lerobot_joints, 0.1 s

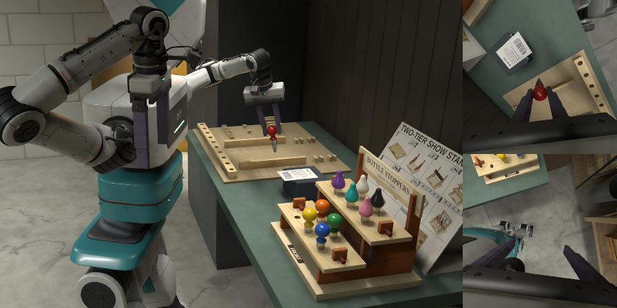R joints 28 121 28 121 150 -115 45, 179 -319 372, 0 0 -100, 0 -100 0, 128. L joints 78 81 -55 129 86 -109 -46, 366 393 182, 20 19 -96, -98 2 -20, 36. Torso joints 386. Base. Camera 504 -1326 786, -15 92 -37, 99 17 2
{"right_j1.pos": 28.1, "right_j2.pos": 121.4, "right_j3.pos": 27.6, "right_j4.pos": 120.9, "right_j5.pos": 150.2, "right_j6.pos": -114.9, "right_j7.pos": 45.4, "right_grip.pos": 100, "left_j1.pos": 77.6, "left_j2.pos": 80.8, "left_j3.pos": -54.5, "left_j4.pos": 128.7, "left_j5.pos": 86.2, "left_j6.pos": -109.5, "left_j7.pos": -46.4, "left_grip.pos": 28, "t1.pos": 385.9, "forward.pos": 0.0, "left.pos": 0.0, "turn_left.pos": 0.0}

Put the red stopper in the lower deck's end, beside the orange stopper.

{"right_j1.pos": 28.1, "right_j2.pos": 121.4, "right_j3.pos": 27.5, "right_j4.pos": 120.8, "right_j5.pos": 150.2, "right_j6.pos": -115.0, "right_j7.pos": 45.3, "right_grip.pos": 100, "left_j1.pos": 84.8, "left_j2.pos": 69.1, "left_j3.pos": -61.8, "left_j4.pos": 126.0, "left_j5.pos": 85.4, "left_j6.pos": -112.4, "left_j7.pos": -41.0, "left_grip.pos": 0, "t1.pos": 385.4, "forward.pos": 0.0, "left.pos": 0.0, "turn_left.pos": 0.0}
